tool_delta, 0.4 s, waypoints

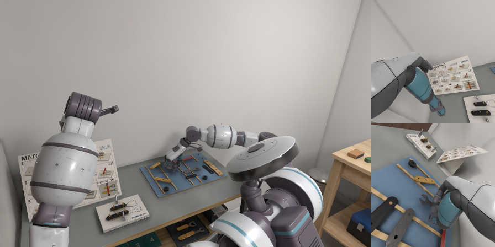R -56 854 1271, -13 98 17, -86 -3 -50, 1, tips 24 43 133, 27 73 135, 9 55 80. L -367 435 793, -11 97 23, 71 24 -67, 119, tips 22 14 152, 30 -130 154, 6 -130 154. Base. Camera 884, 1 40 92, 100 -3 0

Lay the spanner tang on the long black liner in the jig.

R497502483500500500499t501513493i502488493m500500500 L500500500499500499500 B499500500
